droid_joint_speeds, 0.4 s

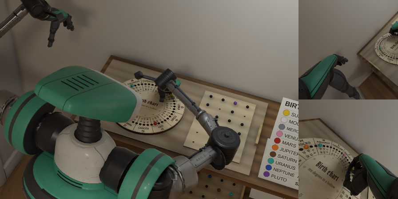R joints 91 22 -84 91 51 -69 56, 586 36 46, -1 1 -100, 96 29 -1, 2, tips 18 34 106, 18 57 108, 7 45 66, -10 41 59, -22 40 54. L joints 100 93 -53 116 91 -88 23, 431 397 286, 0 1 -100, -100 0 0, 96, tips 15 12 123, 21 -106 124, 4 -106 125, -13 -107 122, -28 -104 102. Torso joints 190. Base. Camera -614 -561 1414, 61 33 -72, 53 -85 5

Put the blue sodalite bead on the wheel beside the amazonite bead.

[0.04, -0.80, -0.02, -0.85, -0.09, -0.04, 0.11, 1.00, 0.000, 0.000, 0.000, 0.000, 0.000, 0.000, 0.000, 0.000, 0.000, 0.000, 0.000, 0.000, 0.000, 0.000, 0.000, 0.00, 0.00, 0.00, 0.00, 0.00, 0.00, 0.00, 0.00, 0.000, 0.000, 0.000, 0.000, 0.000, 0.000, 0.000, 0.000, 0.000, 0.000, 0.000, 0.000, 0.000, 0.000, 0.000, -0.001, 0.000, 0.000, 0.000]
